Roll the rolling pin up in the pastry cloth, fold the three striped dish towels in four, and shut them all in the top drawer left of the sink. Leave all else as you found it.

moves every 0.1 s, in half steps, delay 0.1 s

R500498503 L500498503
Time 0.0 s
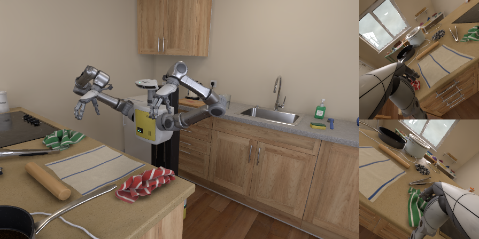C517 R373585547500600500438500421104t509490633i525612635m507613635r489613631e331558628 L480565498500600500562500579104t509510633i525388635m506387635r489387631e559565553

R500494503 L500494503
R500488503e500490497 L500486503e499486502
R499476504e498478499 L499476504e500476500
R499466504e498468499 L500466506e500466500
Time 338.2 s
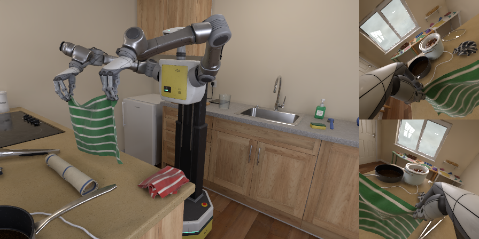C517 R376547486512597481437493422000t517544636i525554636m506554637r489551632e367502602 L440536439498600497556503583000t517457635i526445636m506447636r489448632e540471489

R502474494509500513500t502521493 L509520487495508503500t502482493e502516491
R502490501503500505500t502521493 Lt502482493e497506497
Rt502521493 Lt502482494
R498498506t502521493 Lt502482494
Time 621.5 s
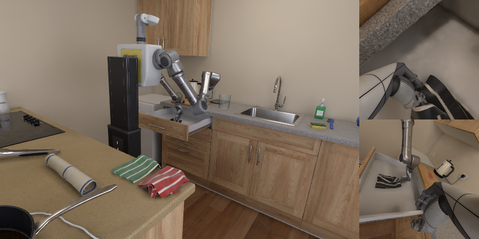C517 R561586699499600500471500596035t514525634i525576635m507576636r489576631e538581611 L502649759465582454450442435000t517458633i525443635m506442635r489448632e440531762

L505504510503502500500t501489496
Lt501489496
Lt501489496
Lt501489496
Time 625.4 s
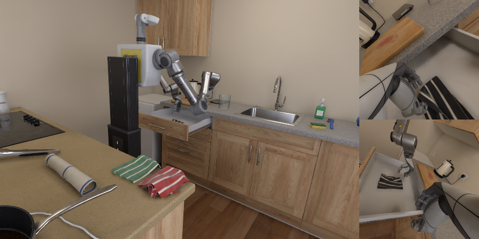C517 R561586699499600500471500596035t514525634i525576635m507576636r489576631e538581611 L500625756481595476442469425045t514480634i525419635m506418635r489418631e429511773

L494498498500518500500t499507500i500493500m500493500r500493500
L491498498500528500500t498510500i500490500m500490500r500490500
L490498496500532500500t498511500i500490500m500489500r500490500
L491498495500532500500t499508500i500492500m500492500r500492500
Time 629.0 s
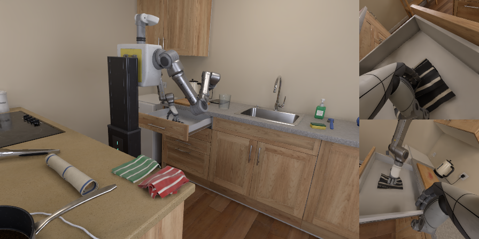C517 R561586699499600500471500596035t514525634i525576635m507576636r489576631e538581611 L486649747473594522426465558074t511494634i525404635m506404635r489403631e442516765

L471498512
L471498509
L472498508
L472498505
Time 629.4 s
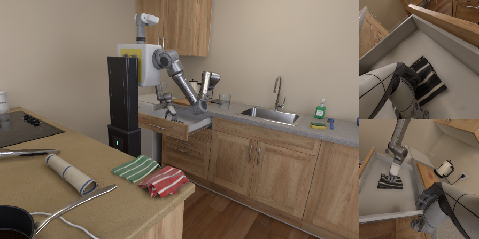C517 R561585699499600500471500596035t514525634i525576635m507576636r489576631e538581611 L480649749473594522426465558074t511494634i525404635m506404635r489403631e438516768

L473498503
L473500501
L471500496
L470498495
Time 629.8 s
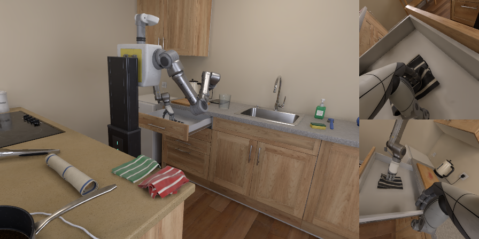C517 R561586699499600500471500596035t514525634i525576635m507576636r489576631e538581611 L475649750473594522426465558074t511494634i525404635m506404635r489403631e432517771

L470496495
L470498492
L470498492
L472498492
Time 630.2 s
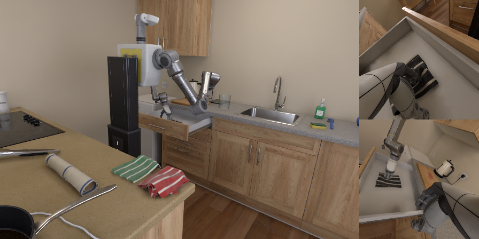C517 R561586699499600500471500596035t514525634i525576635m507576636r489576631e538581611 L469649749473594522426465558074t511494634i525404635m506404635r489403631e426517773

L473498495
L472498492
L471498494
L471498494
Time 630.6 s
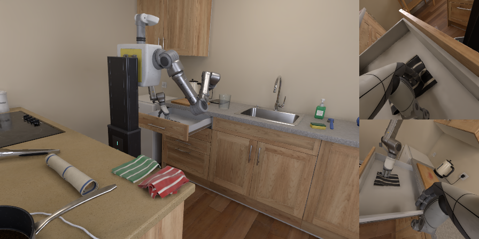C517 R561586699499600500471500596035t514525634i525576635m507576636r489576631e538581611 L464648748473594522426465558074t511494634i525404635m506404635r489403631e421518775

L470498495
L470496498
L470494501
L470492504
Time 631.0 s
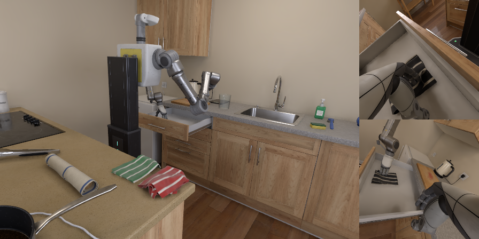C517 R561585699499600500471500596035t514525634i525576635m507576636r489576631e538581611 L458648747473594522426465558074t511494634i525404635m506404635r489403631e415518776

L475490505
L482486506
L486484507
L488480508
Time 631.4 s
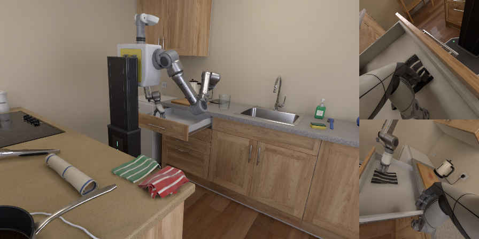C517 R561585699499600500471500596035t514525634i525576635m507576636r489576631e538581611 L453646749473594522426466558074t511494634i525404635m506404635r489403631e410516778

L489476506
L492472506
L495470506
L496470505
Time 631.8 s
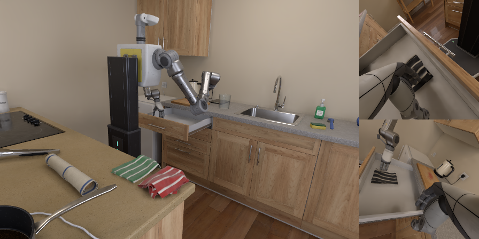C517 R561585699499600500471500596035t514525634i525576635m507576636r489576631e538581611 L451641750473594522426466558074t511494634i525404635m506404635r489403631e408512779

L497480503
L497492500
hold
hold
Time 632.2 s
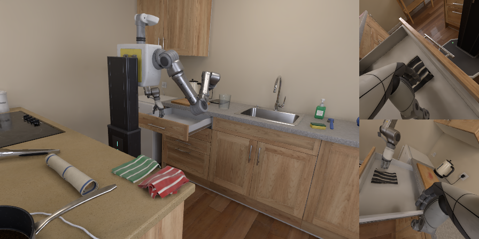C517 R561585699499600500471500596035t514525634i525576635m507576636r489576631e538581611 L451637751473594522426465558074t511494634i525404635m506404635r489403631e407507780

hold
hold
hold
L500500497
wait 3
L491486516491500489500
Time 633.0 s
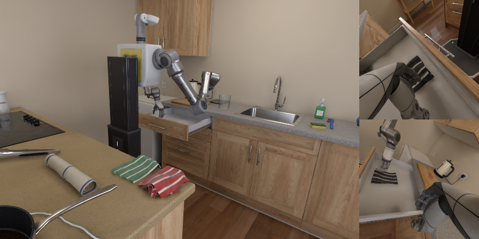C517 R561585699499600500471500596035t514525634i525576635m507576636r489576631e538581611 L451638751473594522426465558074t511494634i525404635m506404635r489403631e408508780

L481476534483500480500
L476474543481500473500
L475476542480500472500
L477480541480500475500
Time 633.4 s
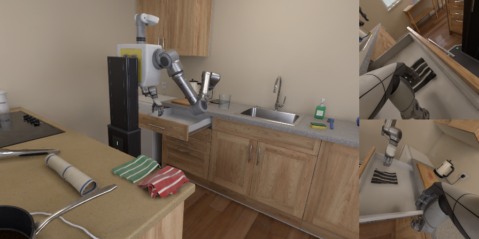C517 R561585699499600500471500596035t514525634i525576635m507576636r489576631e538581611 L449633757487599511422483561074t511494634i525404635m506404635r489403631e394507781

L480486538480500475500
L484492537481498473500
L484494537481498473500
L483496535480500475500
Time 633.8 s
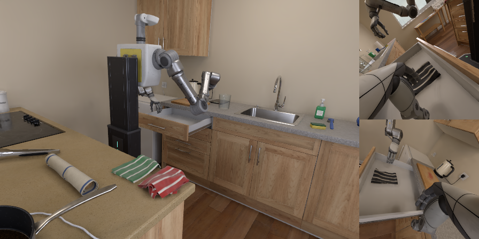C517 R561586699499600500471500596035t514525634i525576635m507576636r489576631e538581611 L446631765506600496421507561074t511494634i525404635m506404635r489403631e378510780

L484496534480500475500
L487498534481500473500
L488500532481500473500
L489500531481500473500
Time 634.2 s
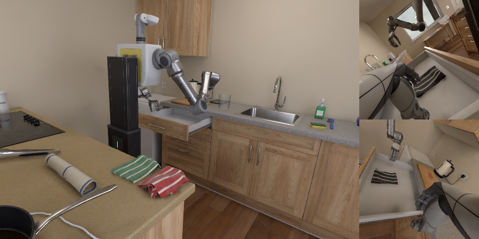C517 R561585699500600500471500596035t514525634i525576635m507576636r489576631e538581611 L443630773524595481425531559074t511494634i525404635m506404635r489403631e373517778

L491500526481500476500
L494500516489500485500
hold
hold
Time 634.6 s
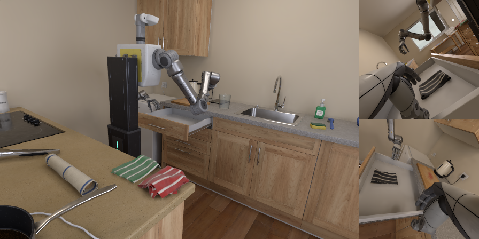C517 R561585699500600500471500596035t514525634i525576635m507576636r489576631e538581611 L442630777537588471430547555074t511494634i525404635m506404635r489403631e374526776

hold
hold
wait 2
L501496496
hold
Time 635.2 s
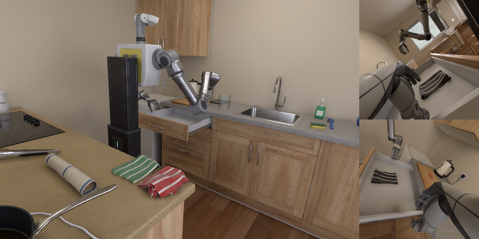C517 R561585699500600500471500596035t514525634i525576635m507576636r489576631e538581611 L442630777537588471430547555074t511494634i525404635m506404635r489403631e374526776

hold
hold
L510490485503490508500t501497500i500504500m500503500r500503500
L519480472510482516500t501493500i500508500m500507500r500507500
L520474465511480520500t502490500i500511500m500510500r500510500
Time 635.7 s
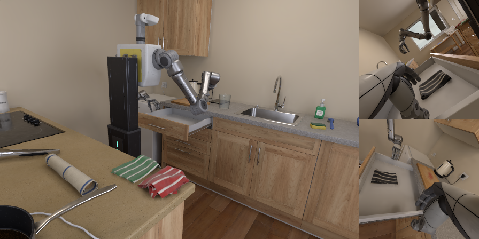C517 R561585699500600500471500596035t514525634i525576635m507576636r489576631e538581611 L443630776535590473428544553073t511494634i525405635m506404635r489404631e372524776

L519474463511480520500t502489500i500511500m500511500r500511500
L522478466511478520500t502490500i500511500m500511500r500511500
L523482467511478520500t502491500i500510500m500511500r500510500
L520488467511480520500t501491500i500510500m500510500r500510500
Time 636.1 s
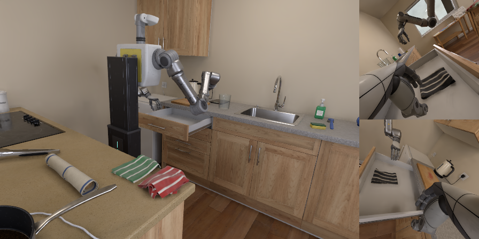C517 R561585699499600500471500596035t514525634i525576635m507576636r489576631e538581611 L448625769524596486414528544047t513481634i525419635m506418635r489417631e365515776

L519490469510480519500t501491500i500510500m500510500r500511500
L518494470507476517500t502491500i500510500m500510500r500511500
L518496470504474517500t501491500i500505500m500505500r500505500
L516500472501474517500t500497500i500503500m500504500r500503500
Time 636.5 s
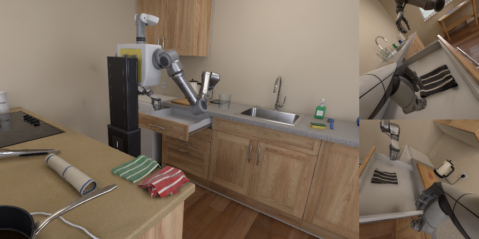C517 R561585699499600500471500596035t514525634i525576635m507576636r489576631e538581611 L451624763511599495405512530022t515470634i525432635m506431635r489431631e360517774

L519500474501474517500t500497500
L519500474503474515500t500498499i500502499
L519500474501472514500t500493498i499505499m500503499
L518502476501472514500t500501500i500499500m501500500
